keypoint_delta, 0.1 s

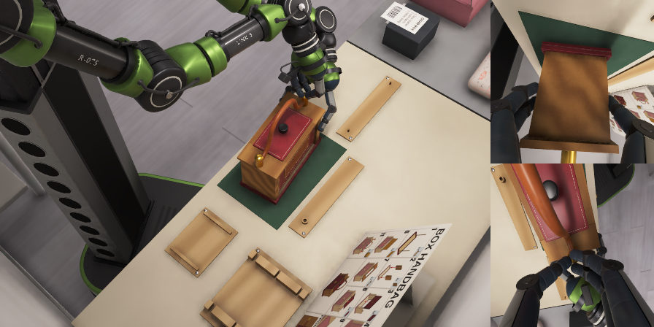R 103 1061 815, -1 100 2, -69 -3 72, 0, tips 0 -9 145, 12 5 146, -12 4 145. L 101 1168 818, -44 59 -68, 84 0 -55, 95, tips 0 56 146, 12 -55 146, -12 -55 147. Base. Camera 2039, -4 86 50, 100 4 0

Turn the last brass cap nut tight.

R498504500491499486515500506t500500500i500506502m500507504 L500500500488500507512500491t500491501i500506501m500506501 B500500500
